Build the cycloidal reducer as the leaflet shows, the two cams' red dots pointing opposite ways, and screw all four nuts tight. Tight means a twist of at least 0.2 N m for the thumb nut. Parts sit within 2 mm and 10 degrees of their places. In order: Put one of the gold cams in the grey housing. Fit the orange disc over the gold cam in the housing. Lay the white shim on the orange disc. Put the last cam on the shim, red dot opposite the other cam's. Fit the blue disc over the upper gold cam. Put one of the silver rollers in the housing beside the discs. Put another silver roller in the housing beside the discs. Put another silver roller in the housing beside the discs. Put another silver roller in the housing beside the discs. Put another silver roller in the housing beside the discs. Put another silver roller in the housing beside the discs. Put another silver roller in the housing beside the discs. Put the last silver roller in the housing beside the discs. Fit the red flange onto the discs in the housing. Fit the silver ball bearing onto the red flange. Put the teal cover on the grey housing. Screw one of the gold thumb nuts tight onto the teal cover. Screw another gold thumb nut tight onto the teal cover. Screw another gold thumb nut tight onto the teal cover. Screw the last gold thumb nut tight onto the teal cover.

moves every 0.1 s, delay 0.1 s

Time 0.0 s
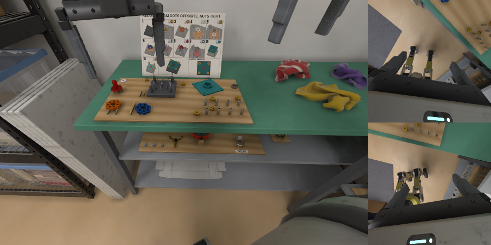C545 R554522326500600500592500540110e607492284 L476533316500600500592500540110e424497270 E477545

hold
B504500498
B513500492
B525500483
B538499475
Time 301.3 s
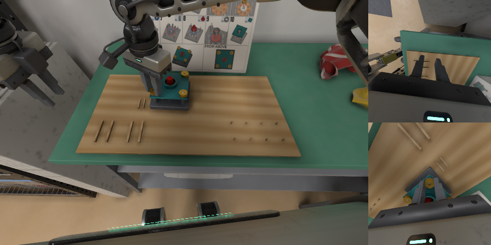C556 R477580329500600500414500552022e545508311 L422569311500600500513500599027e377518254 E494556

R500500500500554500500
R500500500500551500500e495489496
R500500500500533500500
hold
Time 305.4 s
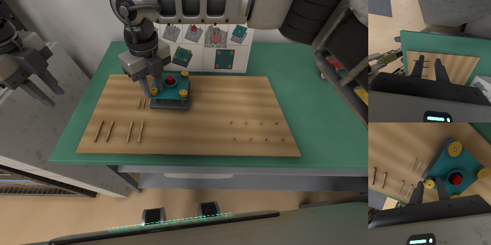C556 R477581329501600500572499569031e548521313 L422569311500600500513500599027e377518254 E494556

hold
hold
hold
hold
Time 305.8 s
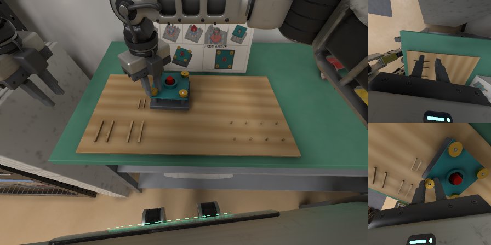C556 R477580329500600500572500569022e548521313 L422569311500600500513500599027e377518254 E494556

R500500500500511500500
R500500500500533500500
R500500500500550500500e500493499
R500500500500556500500
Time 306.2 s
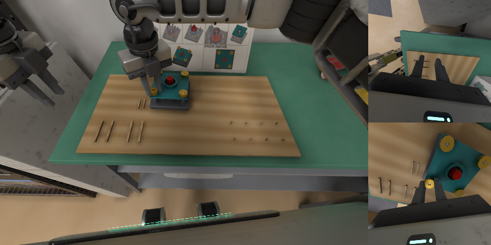C556 R477580329500600500590500544022e548521313 L422569311500600500513500599027e377518254 E494556

R500500500500556500500
R500500500500557500500
R500500500500557500500
R500500500500557500500
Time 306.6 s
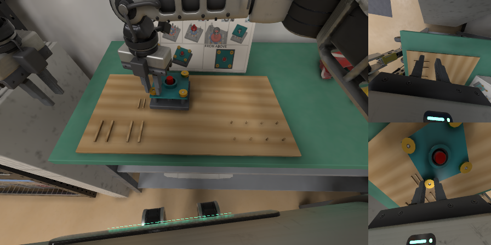C556 R477580329500600500593500463022e547518313 L422569311500600500513500599027e377518254 E494556

R500500500500557500500
R500500500500557500500
R500500500500557500500
R500500500500557500500
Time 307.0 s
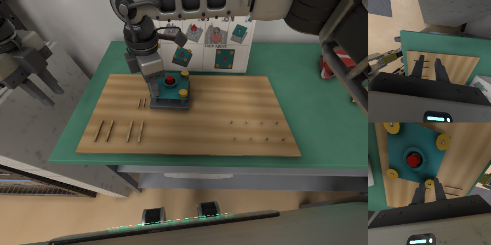C556 R477580329500600500544500410022e547517313 L422569311500600500513500599027e377518254 E494556

R500500500500557500500
R500500500500557500500
R500500500500557500500e498492499
R500500500500557500500
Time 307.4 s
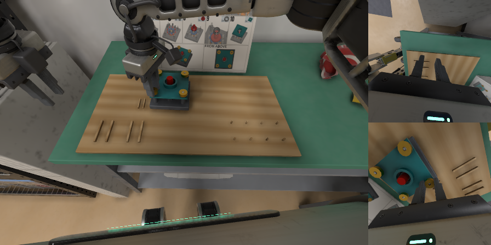C556 R477580329500600500454500411022e547515312 L422569311500600500513500599027e377518254 E494556

R500500500500557500500
R500500500500557500500
R500500500500557500500
R500500500500557500500
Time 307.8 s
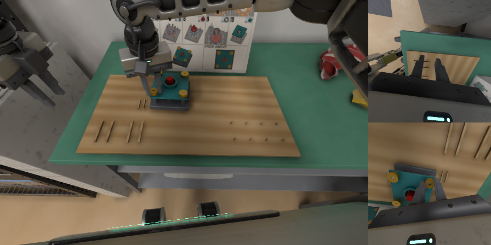C556 R477581329500600500403500475022e547513312 L422569311500600500513500599027e377518255 E494556

R500500500500557500500e497489497
R500500500500557500500
R500500500500557500500
R500500500500557500500
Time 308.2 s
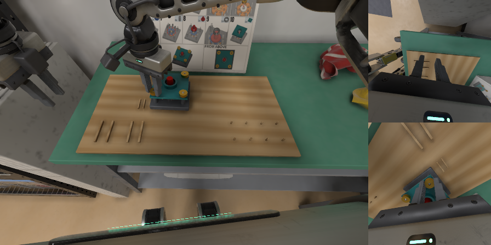C556 R477581329500600500411500546022e545509311 L422569311500600500513500599027e377518255 E494556

R500500500500557500500
R500500500500557500500
R500500500500547500500
R500500500500525500500
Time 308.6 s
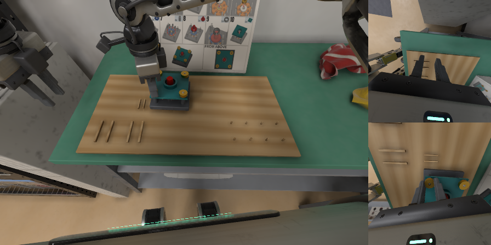C556 R478581329500600500475500597022e544505310 L422569311500600500513500599027e377518254 E494556

hold
hold
hold
R500499500500500500515
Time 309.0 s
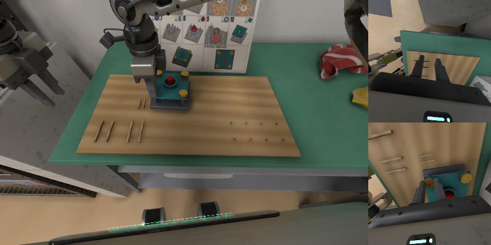C556 R477581329500600500497500600022e544505309 L422569311500600500513500599027e377518254 E494556

R500499500500500500509
hold
hold
R500500501500491500500
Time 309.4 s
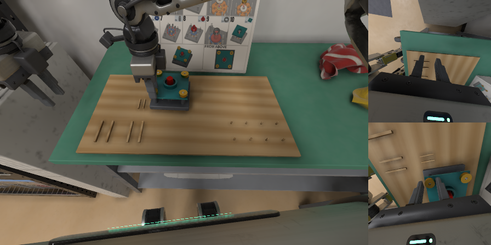C556 R477581329500600500497500600031e544504309 L422569311500600500513500599027e377518254 E494556

R500501500500470500500
R500501500500452500500
R500501500500444500500
R500500500500443500500
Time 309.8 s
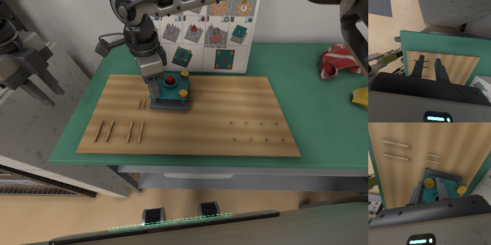C556 R477581329500600500459500591031e544507310 L422569311500600500513500599027e377518254 E494556

R500500500500443500500
R500501500500443500500
R500501500500443500500
R500500500500443500500
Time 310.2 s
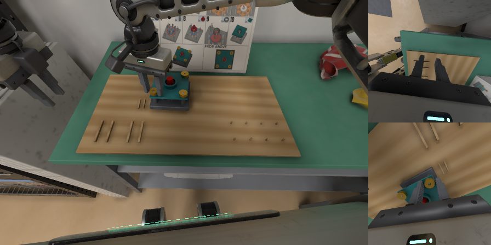C556 R477581329500600500402500521031e546510311 L422569311500600500513500599027e377518254 E494556

R500500500500443500500
R500500500500443500500
R500500500500443500500
R500500500500443500500
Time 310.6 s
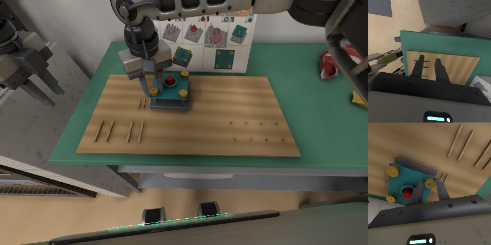C556 R478581329500600500419500441031e547514312 L422569311500600500513500599027e377518254 E494556

R500500500500443500500
R500500500500443500500e501501500
R500500500500443501500
R500500499500443500500
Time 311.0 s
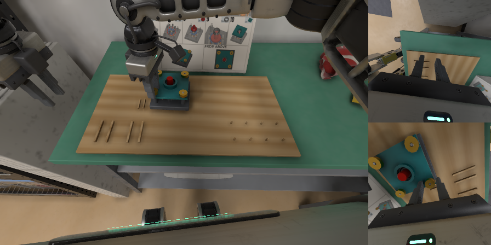C556 R478581329500600500490500401031e547516312 L422569311500600500513500599027e377518254 E494556

R500500500500443500500
R500500500500443500500
R500500500500444500500
R500500500500443500500
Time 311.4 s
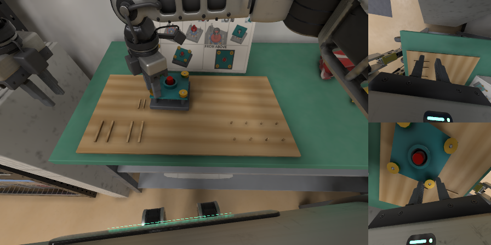C556 R478581329500600500567500426031e547518313 L422569311500600500513500599027e377518254 E494556

R500500500500443500500
R500500500500443500500
R500500500500443500500
R500500500500443500500
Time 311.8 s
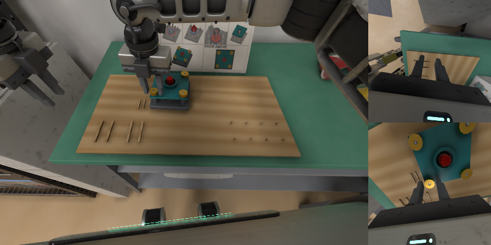C556 R478581329500600500599500490031e548520313 L422569311500600500513500599027e377518254 E494556

R500500500500443500500
R500501500500452500500
R500500501500473499500
R500500500500491499469
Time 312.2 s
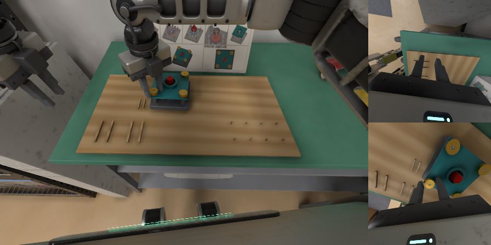C556 R478581329500600500574500567031e548521313 L422569311500600500513500599027e377518254 E494556

R500500500500499500500
hold
hold
R500500500500509500500
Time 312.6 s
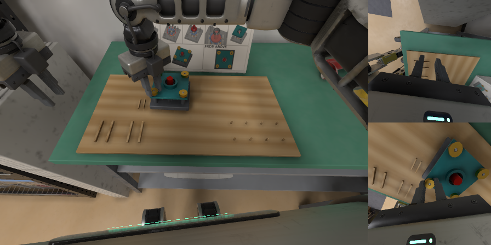C556 R477581329501600500572500569022e547521313 L422569311500600500513500599027e377518255 E494556

R500500500500530500500
R500500500500549500500e501494499
R500500500500556500500
R500500500500557500500
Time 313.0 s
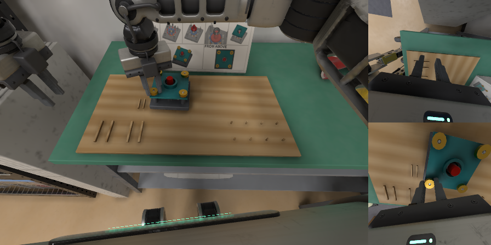C556 R477581329501600500596500526022e547520313 L422569311500600500513500599027e377518254 E494556

R500500500500557500500
R500500500500557500500
R500500500500557500500
R500500500500557500500
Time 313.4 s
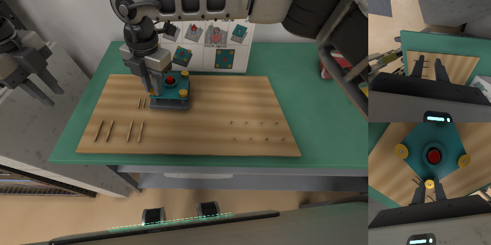C556 R477580329500600499584500446022e547519313 L422569311500600500513500599027e377518254 E494556

R500500500500557500500
R500500500500557500500
R500500500500557500500
R500500500500557500500e499492499
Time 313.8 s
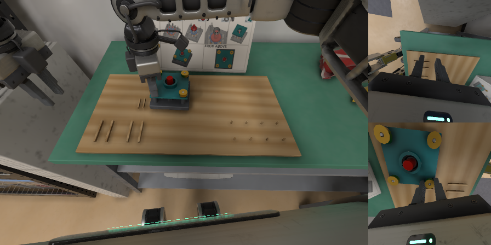C556 R478580329500600500516500401022e547517313 L422569311500600500513500599027e377518254 E494556

R500500500500557500500
R500500500500557500500
R500500500500557500500
R500500500500557500500
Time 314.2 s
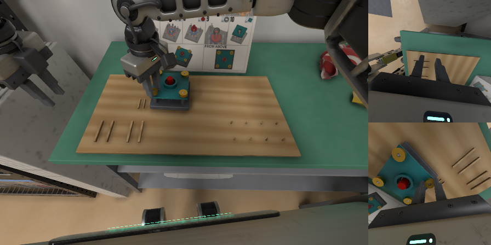C556 R478581329499600500438500422022e547515312 L422569311500600500513500599027e377518255 E494556

R500500500500557500500
R500500500500557500500
R500500500500557500500
R500500501500557500500e497489497
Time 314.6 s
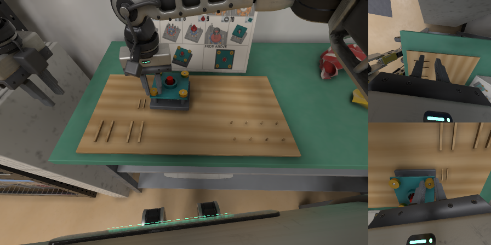C556 R477581329500600501400500494022e547512312 L422569311500600500513500599027e377518254 E494556

R500500501500557500500
R500500501500557500500
R500499500500557500500
R500499500500557500500
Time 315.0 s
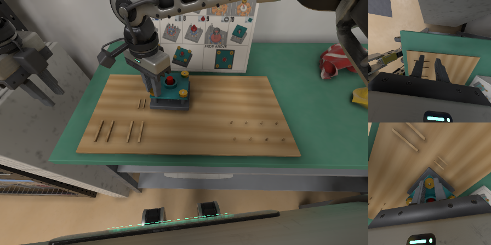C556 R477581329500600501428499570022e545508311 L422569311500600500513500599027e377518255 E494556

R500499500500557500500
R501499500500549500500
R501499500500527500500
R501499500500509500500
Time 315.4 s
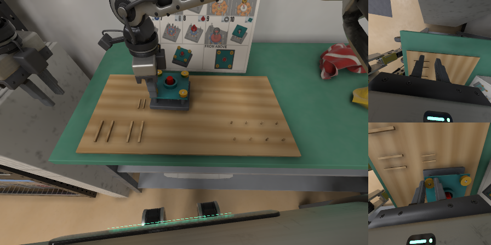C556 R477581329500600501494499600022e544505310 L422569311500600500513500599027e377518254 E494556

hold
hold
R501499500500499500514
R501499500500499500509
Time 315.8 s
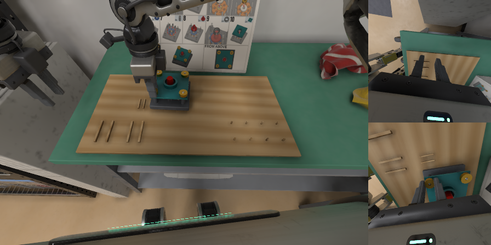C556 R478581329500600501498499600022e544505309 L422569311500600500513500599027e377518254 E494556

hold
hold
R499501500500491500500
R499500500500470500500
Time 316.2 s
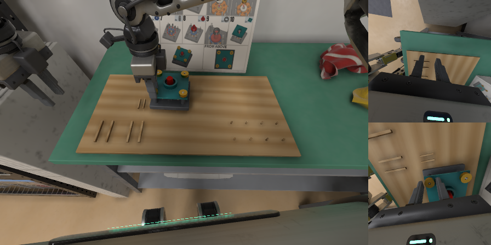C556 R478581329500600501496499600031e544505309 L422569311500600500513500599027e377518254 E494556

R500500500500452500500
R500500500500444500500
R500501500500443500500
R500500500500443500500
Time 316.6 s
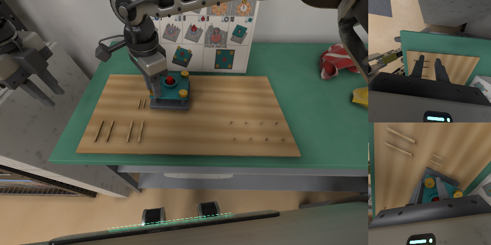C556 R477581329500600501433499574031e545508310 L422569311500600500513500599027e377518254 E494556

R500500500500443500500
R500500500500443500500
R500500500500443500500
R500500500500443500500
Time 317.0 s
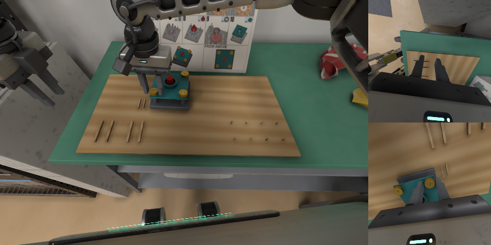C556 R478581329500600500400500500031e546512312 L422569311500600500513500599027e377518254 E494556

R500500500500443500500
R500500500500443500500
R500500500500443500500
R500501500500443500500e499504501
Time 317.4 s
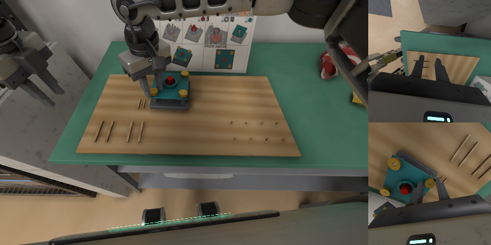C556 R478581329500600500426500433031e547515312 L422569311500600500513500599027e377518254 E494556

R500500500500443500500
R500500500500443500500
R500500500500443500500
R500500500500443500500
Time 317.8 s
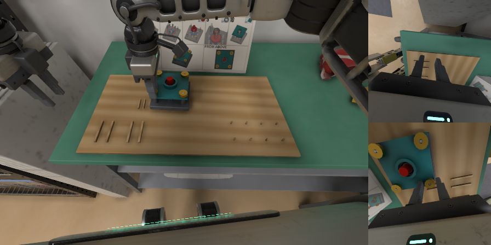C556 R478581329500600500511500401031e547517313 L422569311500600500513500599027e377518254 E494556

R500500500500443500500
R500500500500444500500
R500500500500444500500
R500500500500443500500
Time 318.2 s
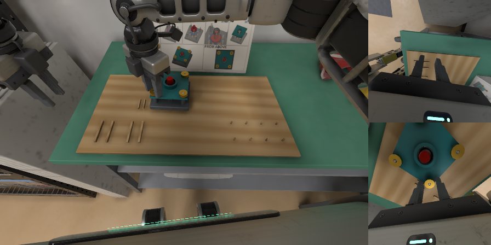C556 R478581329500600500581500441031e547519313 L422569311500600500513500599027e377518254 E494556

R500500500500443500500
R500500500500443500500
R500500500500443500500
R500500500500443500500
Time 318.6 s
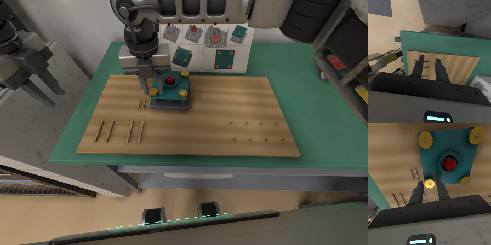C556 R478581329500600500598500521031e548521313 L422569311500600500513500599027e377518254 E494556

R500500500500451500500
R500500500500473500500
R500500500500492499469
R500500500500499499500
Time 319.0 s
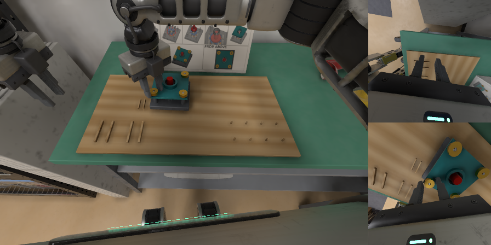C556 R478581329500600500572500569031e548522313 L422569311500600500513500599027e377518254 E494556

R500500500500500500500e499497500
Re499496500
R500500500500509500500
R500500500500530500500
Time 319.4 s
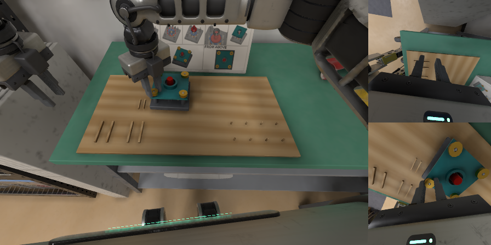C556 R478581329501600500573500568022e547521313 L422570311500600500513500599027e377519255 E494556

R500500500500549500500
R500500500500556500500
R500500500500557500500
R500500500500557500500
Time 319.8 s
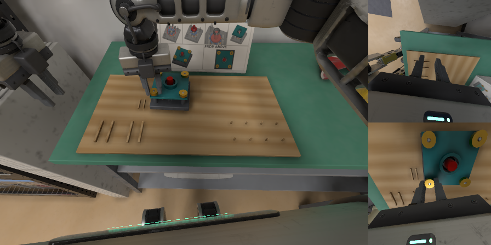C556 R478581329500600500600500506022e547520313 L422569311500600500513500599027e377518254 E494556

R500500500500557500500
R500500500500557500500
R500500500500557500500
R500500500500557500500e500493499
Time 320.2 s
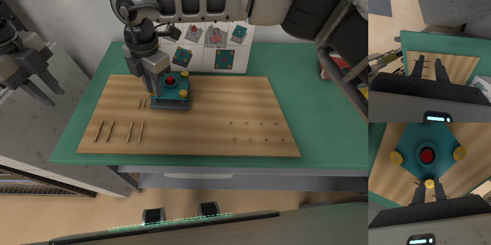C556 R477581329500600500578500438022e547519313 L422569311500600500513500599027e377518254 E494556

R500500500500557500500
R500500500500557500500
R500500500500557500500
R500500500500557500500
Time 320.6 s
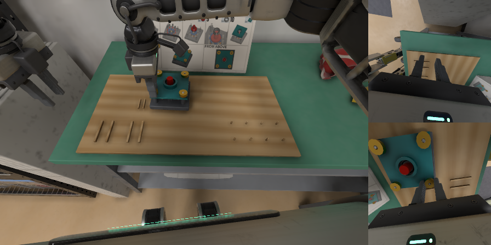C556 R477581329500600500496500400022e547517313 L422569311500600500513500599027e377518254 E494556

R500500500500557500500
R500500500500557500500
R500500500500557500500
R500500500500557500500e498491498
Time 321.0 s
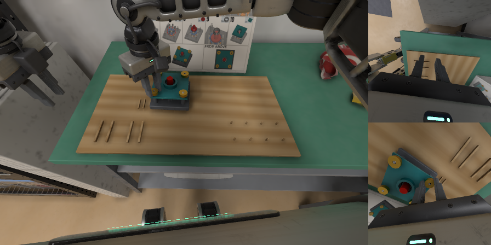C556 R477581329500600500430500429022e547515312 L422569311500600500513500599027e377518254 E494556

R500500500500557500500
R500500500500557500500
R500500500500557500500
R500500500500557500500
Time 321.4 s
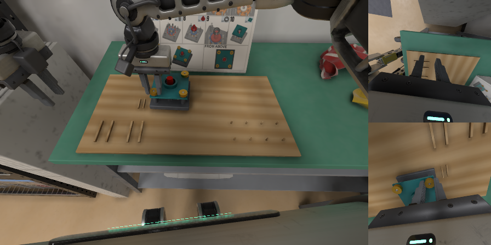C556 R477581329500600500401500515022e546512312 L422569311500600500513500599027e377518254 E494556

R500499500500557500500
R500499500500557500500
R500499500500557500500
R500499500500557500500
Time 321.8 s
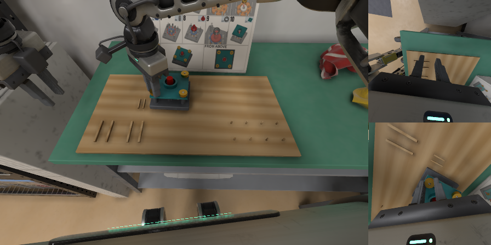C556 R478581329500600501445500583022e545509311 L422569311500600500513500599027e377518254 E494556

R500499500500549500500
R500499500500527500500
hold
R500499500500501500500
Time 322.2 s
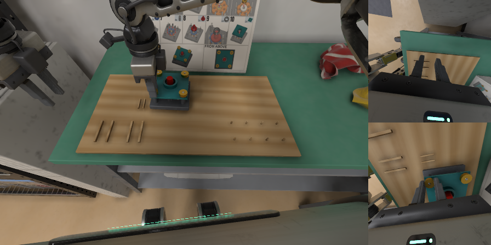C556 R478581329500600500497500600022e544506310 L422569311500600500513500599027e377518254 E494556

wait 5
R500498500
hold
hold
R500498500500500500515
R500498500500500500509
R500499500500499500500
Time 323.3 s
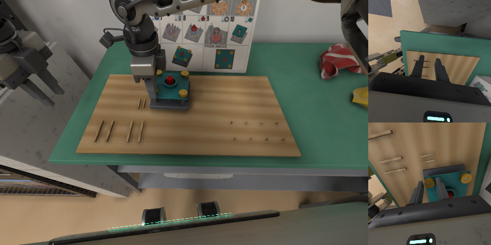C556 R475580333500600500498500600037e542506313 L419568315500600500514500599027e374518259 E494556

R500501500500483500500
R500501500500461500500
R500500500500447500500
R500500500500444500500e502505502
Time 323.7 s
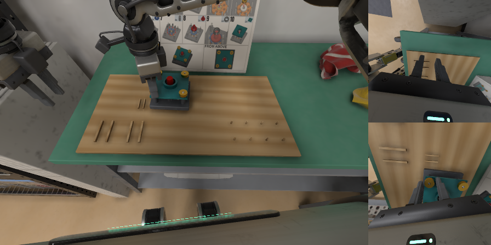C556 R477580329500600501461499592031e545507310 L422569311500600500513500599027e377518254 E494556

R500501499500443500500
R500500500500443500500
R500500500500443500500
R500500500500443500500
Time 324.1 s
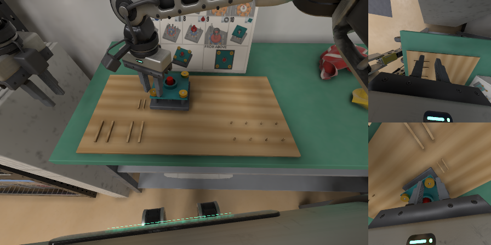C556 R477581329500600500406500533031e546510311 L422569311500600500513500599027e377518255 E494556

R500500500500443500500
R500500500500443500500
R500500500500443500500
R500500500500443500500
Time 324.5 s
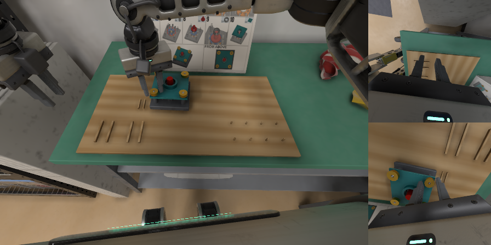C556 R477581329500600500412500452031e547514312 L422569311500600500513500599027e377518254 E494556

R500501500500443500500
R500500500500443500500
R500500500500443500500
R500500500500443500500
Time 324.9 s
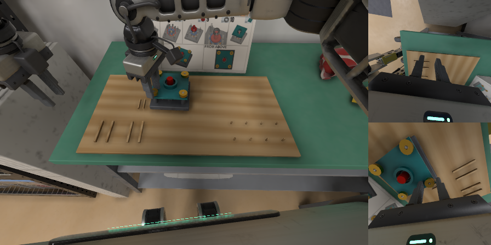C556 R477581329500600500477500403031e547516312 L422569311500600500513500599027e377518254 E494556

R500500500500443501500
R500500500500443500500
R500500500500443500500
R500500500500443500500e499500500
